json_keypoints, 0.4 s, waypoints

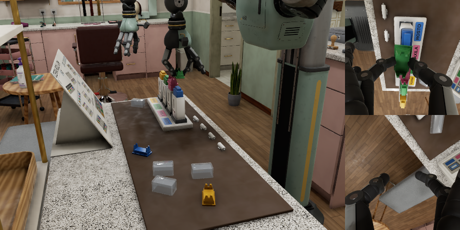R 564 -297 980, 0 0 -100, 59 81 1, 45, tips 0 -32 145, 23 99 132, 0 30 147, -23 103 129. L 455 85 964, -2 0 -100, 100 -7 -2, 17, tips 0 18 145, 23 -84 142, 0 -17 146, -23 -83 142. Base. Camera 757 1137 1231, -24 -90 -37, -96 26 -3
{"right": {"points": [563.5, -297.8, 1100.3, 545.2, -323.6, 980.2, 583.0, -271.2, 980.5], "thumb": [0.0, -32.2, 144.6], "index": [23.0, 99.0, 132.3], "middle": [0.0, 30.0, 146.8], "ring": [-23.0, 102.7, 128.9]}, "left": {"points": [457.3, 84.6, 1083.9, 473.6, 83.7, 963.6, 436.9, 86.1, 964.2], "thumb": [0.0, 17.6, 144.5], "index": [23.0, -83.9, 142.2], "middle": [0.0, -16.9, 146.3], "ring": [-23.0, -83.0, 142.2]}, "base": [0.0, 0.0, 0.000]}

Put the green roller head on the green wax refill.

{"right": {"points": [563.5, -297.5, 1100.2, 545.0, -323.7, 980.0, 583.2, -270.8, 980.3], "thumb": [0.0, -32.7, 144.7], "index": [23.0, 103.6, 127.9], "middle": [0.0, 30.4, 146.9], "ring": [-23.0, 103.4, 128.0]}, "left": {"points": [462.2, -10.2, 1083.9, 471.9, -10.9, 963.7, 449.2, -8.8, 964.0], "thumb": [0.0, -9.4, 130.5], "index": [23.0, -80.8, 143.3], "middle": [0.0, 23.2, 121.2], "ring": [-23.0, -79.7, 143.8]}, "base": [0.1, 0.4, 0.000]}
